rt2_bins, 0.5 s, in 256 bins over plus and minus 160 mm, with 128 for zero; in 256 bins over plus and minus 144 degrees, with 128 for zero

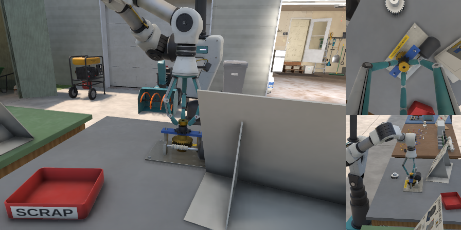R 449 71 110, 0 0 -100, 95 32 0, 36, tips 0 -25 199, 22 12 199, -21 12 199. Base. Camera 1068 274 340, -89 -34 -31, -37 93 3

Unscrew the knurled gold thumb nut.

0 128 128 128 128 128 75 215 128 132 128 124 127 128 131 126 128 128 128 128
